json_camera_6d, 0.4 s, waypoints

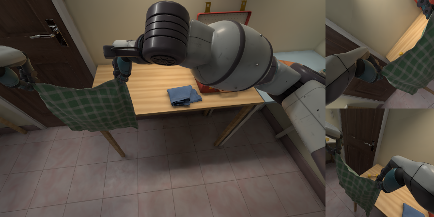R -140 -103 449, -36 54 76, -41 -83 39, 0, tips 20 51 153, 31 64 155, 4 57 153. L -416 -74 419, -26 40 88, -10 90 -43, 0, tips 20 -53 153, 32 -64 156, 6 -58 152. Base. Head -6 54. Camera 599, 0 -59 -81
{"right": {"position": [-0.140, -0.103, 0.449], "rotation": [-0.835, 0.173, -0.522, -0.412, -0.825, 0.386], "gripper": 0.000, "thumb": [0.020, 0.051, 0.153], "index": [0.031, 0.064, 0.155], "middle": [0.004, 0.057, 0.153]}, "left": {"position": [-0.416, -0.074, 0.419], "rotation": [0.961, 0.203, 0.190, -0.103, 0.895, -0.433], "gripper": 0.000, "thumb": [0.020, -0.053, 0.153], "index": [0.032, -0.064, 0.156], "middle": [0.006, -0.058, 0.152]}, "base": [0.000, 0.000, 0.000], "head": [-0.104, 0.942]}

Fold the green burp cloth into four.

{"right": {"position": [-0.141, -0.114, 0.472], "rotation": [-0.842, 0.154, -0.517, -0.391, -0.834, 0.389], "gripper": 0.000, "thumb": [0.026, 0.086, 0.137], "index": [0.028, 0.037, 0.142], "middle": [0.007, 0.049, 0.148]}, "left": {"position": [-0.421, -0.078, 0.440], "rotation": [0.933, 0.222, 0.282, -0.081, 0.896, -0.437], "gripper": 0.000, "thumb": [0.026, -0.088, 0.136], "index": [0.028, -0.037, 0.142], "middle": [0.007, -0.052, 0.149]}, "base": [0.000, 0.000, 0.000], "head": [-0.105, 0.942]}
